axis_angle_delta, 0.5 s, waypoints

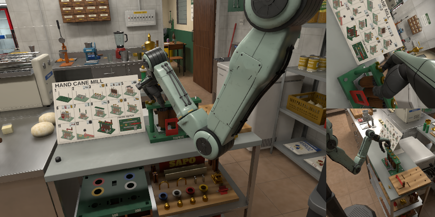R 602 -81 159, -5 -38 -92, 99 -15 1, 34, tips 19 21 149, 18 96 150, 8 52 88, -13 49 78. Camera -122 492 515, 71 -59 -39, -66 -75 -5

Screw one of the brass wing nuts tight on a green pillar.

position: 1.2 -0.2 0.6; rotation: -0.31 0.95 0.01 0.6; gripper: 3.1; thumb: 0.0 0.0 0.0; index: 0.1 -0.6 0.0; middle: 0.0 0.0 0.2; ring: 0.0 0.0 0.1
